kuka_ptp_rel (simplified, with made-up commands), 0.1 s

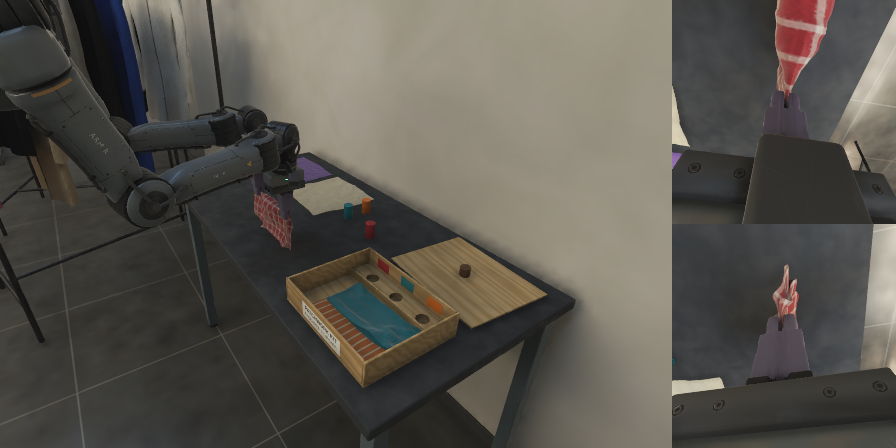R joints 16 -7 -14 82 -13 -100 -62, 504 -90 900, 0 0 -100, -100 0 0, 3. L joints 17 -4 -24 82 21 -100 -86, 505 89 900, 0 0 -100, -100 0 0, 2. Torso joints 551. Base. Camera 86 -971 1402, 48 73 -48, 84 -55 1

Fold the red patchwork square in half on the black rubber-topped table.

R: PTP_REL {A1 -0.91, A2 0.57, A3 -0.60, A4 0.81, A5 -0.01, A6 1.04, A7 0.41}
R: GRIP(5.0)
L: PTP_REL {A1 -0.98, A2 0.36, A3 -0.45, A4 0.93, A5 0.14, A6 0.96, A7 0.23}
L: GRIP(2.7)
